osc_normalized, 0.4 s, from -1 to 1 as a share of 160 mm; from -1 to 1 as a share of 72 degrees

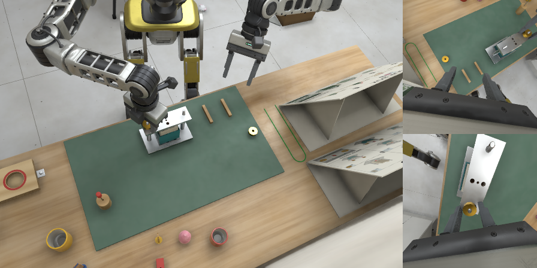R 494 -81 121, -1 0 -100, 69 72 -1, 38. L 395 187 189, 46 -23 -86, -43 -90 1, 62. Base. Camera 949 -64 959, -44 14 -89, 12 99 10

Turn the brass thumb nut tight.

[0.001, -0.003, -0.001, 0.007, 0.003, 0.648, 0.31, 0.000, 0.000, 0.000, 0.000, 0.000, 0.000, -0.12, 0.000, 0.000, 0.000]
